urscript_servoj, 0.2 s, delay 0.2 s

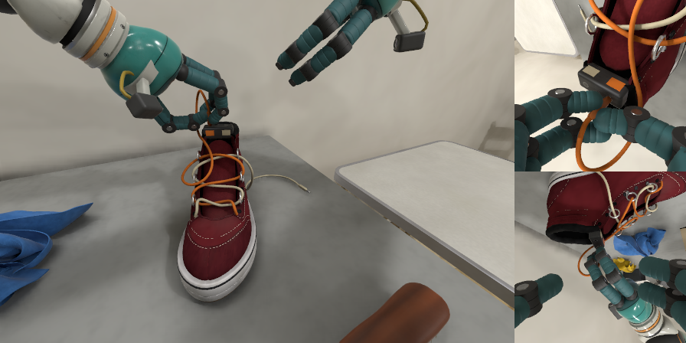R joints 87 77 -78 108 124 -39 -129, 494 -124 1030, 22 70 -67, -96 29 -1, 60, tips 0 -39 137, 12 38 139, -12 38 139. L joints 87 50 -82 102 69 -31 -13, 540 -23 955, 40 -63 -67, 21 77 -60, 0, tips 0 4 126, 12 -6 132, -12 2 127. Torso joints 480. Base. Head -12 30. Camera 196 -19 1059, 85 -18 -50, -21 -98 0
servoj([1.5117, 1.3456, -1.3573, 1.8811, 2.1564, -0.6777, -2.2557]) # right
rq_move(134) # right
set_thumb([0.000, -0.039, 0.137]) # right
set_index([0.012, 0.038, 0.139]) # right
set_middle([-0.012, 0.038, 0.139]) # right
servoj([1.5183, 0.8799, -1.4367, 1.7762, 1.1977, -0.5441, -0.2216]) # left
rq_move(255) # left
set_thumb([0.000, 0.004, 0.126]) # left
set_index([0.012, -0.006, 0.132]) # left
set_middle([-0.012, 0.002, 0.127]) # left
set_torso([0.480])
set_base([0.000, 0.000, 0.0000])
set_head([-0.2091, 0.5262])

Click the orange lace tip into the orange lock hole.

servoj([1.5109, 1.3450, -1.3577, 1.8810, 2.1563, -0.6773, -2.2559]) # right
rq_move(133) # right
set_thumb([0.000, -0.039, 0.138]) # right
servoj([1.5207, 0.8804, -1.4356, 1.7770, 1.2007, -0.5472, -0.2228]) # left
set_thumb([0.000, -0.008, 0.118]) # left
set_index([0.012, 0.010, 0.121]) # left
set_middle([-0.012, 0.009, 0.122]) # left
set_base([0.000, 0.000, -0.0003])
